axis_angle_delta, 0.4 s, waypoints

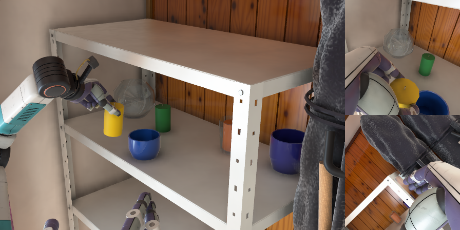R 337 -72 236, -21 98 5, 96 20 22, 93, tips 15 -10 122, 21 103 119, 4 105 123, -13 105 119, -28 101 98. L 219 535 152, 64 26 -72, 31 -95 -7, 22, tips 16 -19 121, 15 -78 123, 7 -33 70, -8 -29 65, -17 -31 57. Camera 454 -473 516, -8 93 -35, 100 8 0

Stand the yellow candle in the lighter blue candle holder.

right position: 0.0 0.1 0.0; rotation: 0.10 0.06 0.99 0.1
left position: 4.7 2.6 -0.4; rotation: -0.21 -0.97 -0.08 5.3; gripper: 0.7; thumb: 0.1 -0.4 -0.1; index: 0.0 0.4 0.0; middle: 0.0 0.0 0.2; ring: -0.1 0.0 -0.1; little: 0.1 0.0 0.1
